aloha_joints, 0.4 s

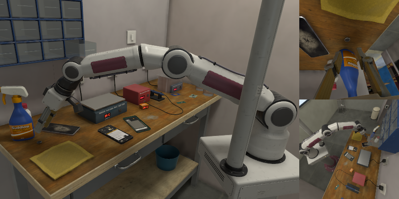R joints -77 62 42 -5 44 11, 225 823 934, 18 51 -84, -93 36 2, 38. Camera -583 601 1354, 90 -22 -37, -21 -98 5
[-1.345, 1.076, 0.733, -0.083, 0.771, 0.195, 0.26]

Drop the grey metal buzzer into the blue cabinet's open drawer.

[-1.350, 1.129, 0.662, -0.094, 0.798, 0.174, 0.26]
